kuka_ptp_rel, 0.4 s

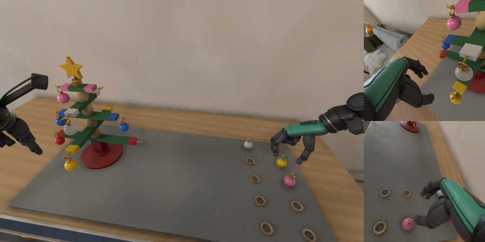R joints 50 81 -44 87 115 -69 -45, 472 -409 127, -17 10 -98, 70 72 -5, 48, tips 15 15 124, 24 78 126, 6 78 125, -10 40 66, -22 39 59. L joints 73 68 -58 117 47 -93 90, 531 319 207, 12 -10 -99, -69 -72 -2, 48, tips 15 -15 124, 24 -78 125, 6 -78 125, -10 -40 65, -21 -39 59. Torso joints 221. Base. Head -9 28. Camera 158 -13 526, 80 -13 -59, -15 -99 2

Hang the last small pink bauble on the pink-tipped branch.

R: PTP_REL {A1 3.69, A2 -10.76, A3 -0.61, A4 -18.05, A5 -0.94, A6 -20.77, A7 -23.90}
R: GRIP(48.3)
L: PTP_REL {A1 -2.35, A2 7.02, A3 -0.30, A4 -1.40, A5 4.57, A6 10.54, A7 -20.33}
L: SET_ring({ring_x 0.3, ring_y -0.2, ring_z 1.1})
